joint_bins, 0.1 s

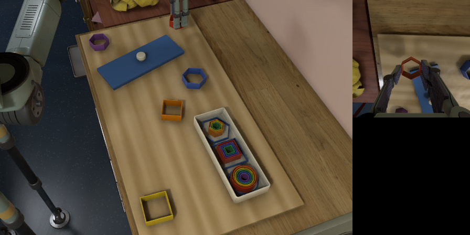R joints -67 108 76 83 73 105 -21, 726 213 998, 0 0 -100, 2 -100 0, 45. Torso joints 605. Base. Camera 402 -672 1727, 21 56 -80, 94 -34 1

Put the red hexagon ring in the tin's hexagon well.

131 130 127 135 125 127 117 88 128 128 128 128
